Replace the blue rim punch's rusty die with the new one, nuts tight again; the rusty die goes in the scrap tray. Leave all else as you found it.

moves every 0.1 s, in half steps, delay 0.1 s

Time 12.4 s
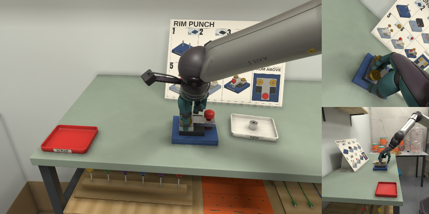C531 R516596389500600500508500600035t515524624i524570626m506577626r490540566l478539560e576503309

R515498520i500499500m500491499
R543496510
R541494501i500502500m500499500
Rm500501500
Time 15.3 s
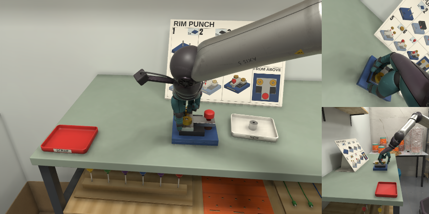C531 R514596391500600500508500600031t515524624i524568625m506571626r490540566l478539560e575504310

R589496482i500502500m500499500
R551496464m500501500
R495498467
R454500484
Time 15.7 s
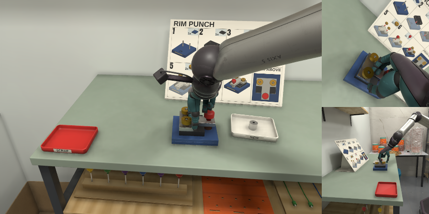C531 R525595389500600500508500600031t515524624i524570625m506569625r490540566l478539560e582500307

R432500496
R419500500i500495500
R437500509i500491499
R469500521i499492499
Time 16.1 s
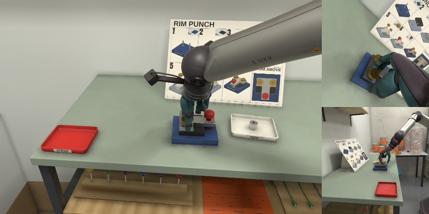C531 R517595389500600501509499600035t515524624i524572626m506577626r490540566l478539560e576503309

R534498522i500499500m500491499
R587498510i500501500
R589498482m500499500
R549498463i500501500m500501500
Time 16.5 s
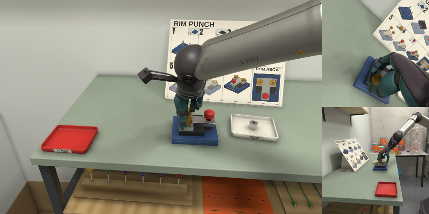C531 R521596392500600500508500600030t515524624i524569625m506569625r490540566l478539560e581502309

R495498467
R454498484
R432498496
R419498500
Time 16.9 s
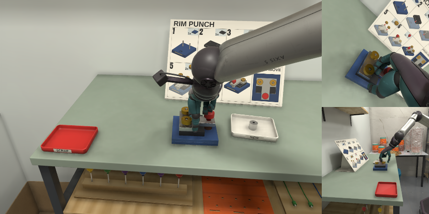C531 R523595388501600501509499600034t515524624i523575626m506570625r490540566l478539560e580501308

R437500509i501491499
R469500521i500492499
R534500522i500498500m501491498
R587498510i500501500m500496499
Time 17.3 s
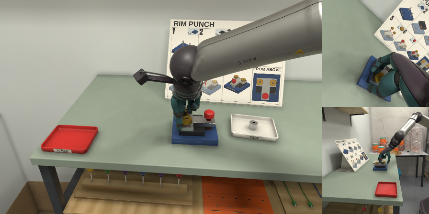C531 R514596391500600500508500600031t515524624i524568625m506571626r490540566l478539560e575504310

R589498482m500499500
R551496464m500501500
R495498467
R456498485
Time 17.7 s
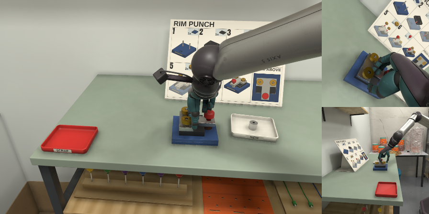C531 R525595389500600500508500600031t515524624i524570625m506569625r490540566l478539560e582500307

R432500496
R420500498
R437500509i501491499
R469500521i500492499
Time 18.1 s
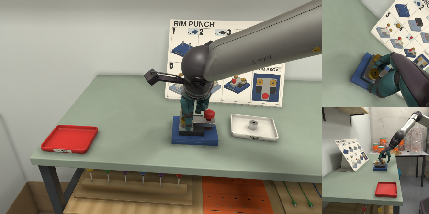C531 R517595389500600501509499600036t515524624i524572626m506577626r490540566l478539560e576503309

R534498522i500499500m500491498
R587498510
R587498481m500499500
R549498463i500501500m500501500
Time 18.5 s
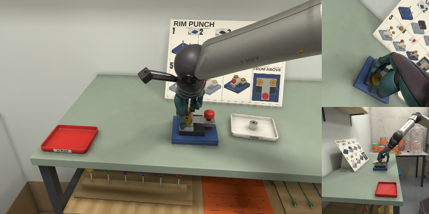C531 R521596392500600500508500600030t515524624i524569625m506569625r490540566l478539560e581502309

R494498469
R456498485
R432498496
R420498498i500495499
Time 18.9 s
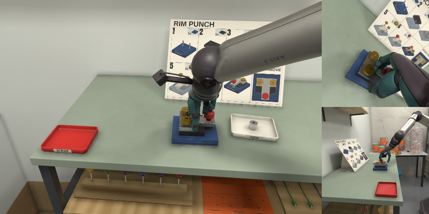C531 R523595389500600501509499600034t515524624i523576626m506570625r490540566l478539560e580501308

R437500509i500491499
R469500521i499492499
R534500522i500499500m500491499
R587498510
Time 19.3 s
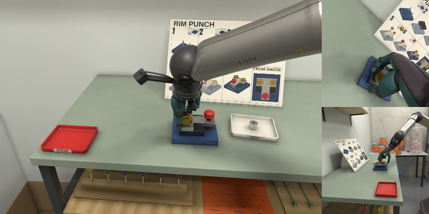C531 R514595391500600500508500600030t515524624i523568625m506571625r490540566l478539560e575504310

R589498482i500502500m500499500
R551496464m500501500
R495498467
R456498485
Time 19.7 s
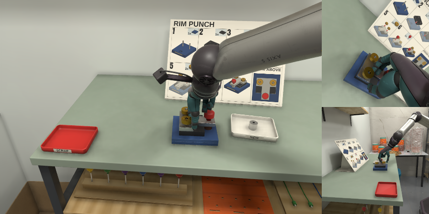C531 R525595389500600500508500600031t515524624i523570625m506569625r490540566l478539560e582500307

R432500496
R420500498i501495500
R441500509i501491499
R471500520i500493500m501493499
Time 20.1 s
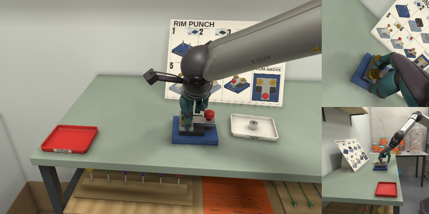C531 R516595389500600501508499600035t515524624i524571626m506577627r490540566l478539560e576503309

R516498522i500499500m500492498
R545496513i500501500m500496499
R543496501i500502500m500499500
Rm500501501
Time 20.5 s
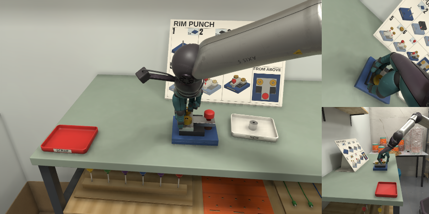C531 R518595392500600500508500600030t515524624i524569625m506569625r490540566l478539560e578504310

hold
Rm500501500
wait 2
Rt500505500i500495500m500495500
hold
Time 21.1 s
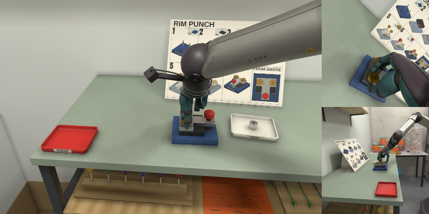C531 R520595392500600500508500600031t515524624i524570626m507570625r490540566l478539560e578503309

Rt500505500i500494500m500495500
Rt500502500i500499500m500499500
Rt501508498i499496499m500497499r500500499l501501499
Rt501514496i499494498m499494497r500500497l501500497
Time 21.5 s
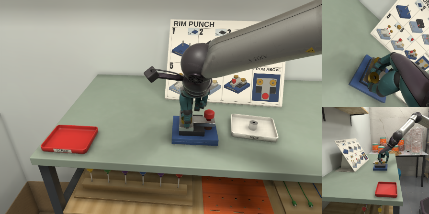C531 R520595392500600500508500600025t515526625i524566626m507566626r490540566l478539560e578503309

Rt502517495i499492498m499492497l501500497
Rr500500497l501500497
Rt501517495i499491497m500492497r500500497l501500497
hold
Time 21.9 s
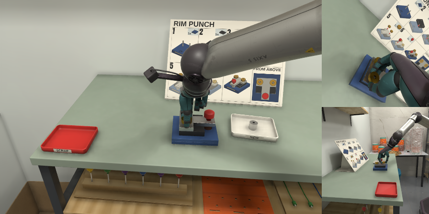C531 R520595392500600500508500600023t515528624i524565626m506566625r490540563l479539556e578503309

Rr500500497l500500498
Ri498492498r500500497l500500498
hold
Rr500501497l500501498
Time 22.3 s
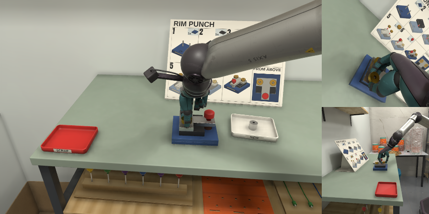C531 R520595392500600500508500600022t514528624i524565625m506565625r490540559l479539554e578503309

hold
hold
R501496498500484500500
R501496498500470500500r500501499l500501499
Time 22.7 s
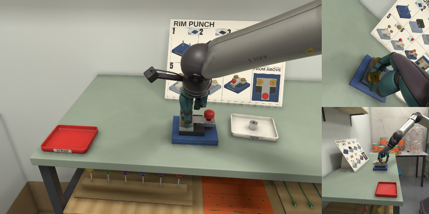C531 R520595392500600500508500600022t514528624i524565625m506566625r490541557l479540552e579503309

R503494499500456500500
R503494497500454500500
R503488497500460500500t503516496r499502499l500501500
R503480499502470501500
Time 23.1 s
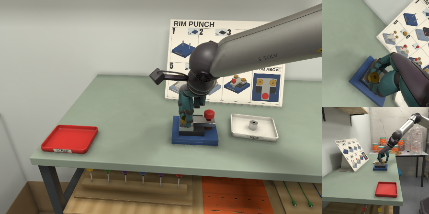C531 R520595392501600500486500599022t514528624i524565625m506565625r490542556l478541551e585505309

R501468498501480503500
R501462498499486502500
R502468496
R502480496
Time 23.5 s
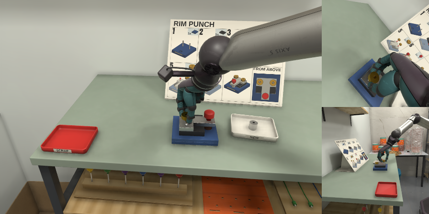C531 R520590392500600500474500597022t515528624i524565625m506565625r490543556l478542551e589504308

hold
hold
hold
R527496479500508500500
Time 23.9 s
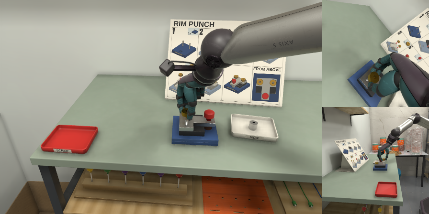C531 R520589392500600499473500596022t515528624i524565625m506565625r490543556l478542551e589504308

R554494461500518500500
R590492435503530499500
R612490418502538501500
R628492408500542500500
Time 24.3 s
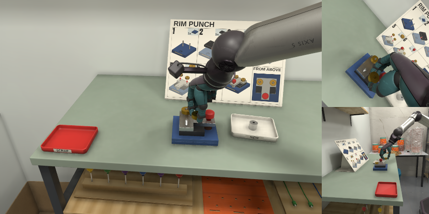C531 R531588384500600501486499599022t515528624i524565625m506565625r490543556l478542551e594495302

R629500406498542499500
R603532425498534499500e529464458
R568568449498522499500t501516495
R534592473
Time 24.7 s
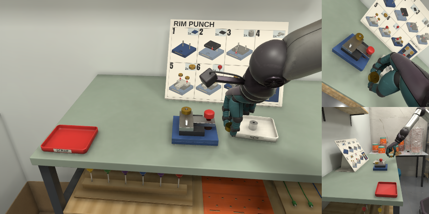C531 R548592371500600500506500600022t515528624i524565625m506565625r490543556l478542551e599487293

R514596489
R504584495500502500500
R502568496
R502542496
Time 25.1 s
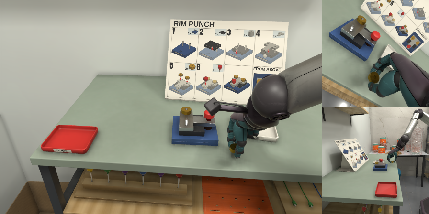C531 R550606370500600500508500600022t515528624i524565625m506565625r490543556l478542551e599494299

hold
hold
hold
R501502498
hold
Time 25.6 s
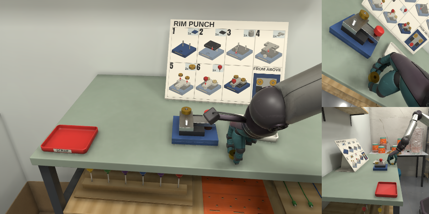C531 R550609370500600500508500600022t514528624i524565625m506565625r490543556l478542551e599496300

Rt501508498i499496499m500496499
Rt500501500i500501500m500499500
Rt500498500i500502500m500502500
Rt500496500i500505500m500504500
Rt500493500i500508500m500507500r500499502l500499501
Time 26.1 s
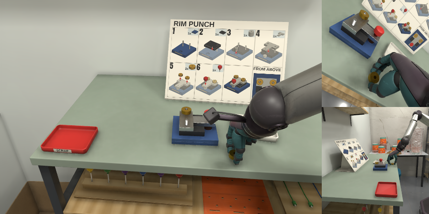C531 R550609370500600500508500600025t514526624i524566625m506567625r490543556l478542551e599496300

Rt501492500i500509500m500508500r501497503l501498505
Rt501493500i500508500m500507500r500499505l500499503
Rt501495500m500505500r500499503l501499505
R502486496r500501504l501499504
